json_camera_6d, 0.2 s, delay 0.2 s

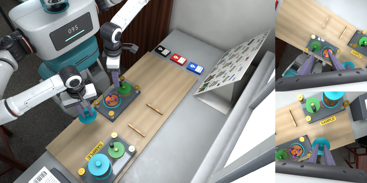R -226 98 880, 0 57 82, -92 32 -22, 22. L -95 -61 915, 0 57 82, 0 82 -57, 62. Base. Camera 909, 0 -57 -82
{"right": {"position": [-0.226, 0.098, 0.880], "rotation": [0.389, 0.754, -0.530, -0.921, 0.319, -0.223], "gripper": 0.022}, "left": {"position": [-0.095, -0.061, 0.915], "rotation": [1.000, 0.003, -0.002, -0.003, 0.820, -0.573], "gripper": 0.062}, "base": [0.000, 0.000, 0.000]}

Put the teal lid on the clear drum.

{"right": {"position": [-0.170, 0.025, 0.884], "rotation": [0.571, 0.673, -0.471, -0.821, 0.466, -0.329], "gripper": 0.008}, "left": {"position": [-0.037, -0.132, 0.946], "rotation": [1.000, 0.003, -0.003, -0.004, 0.823, -0.567], "gripper": 0.060}, "base": [0.000, 0.000, 0.000]}
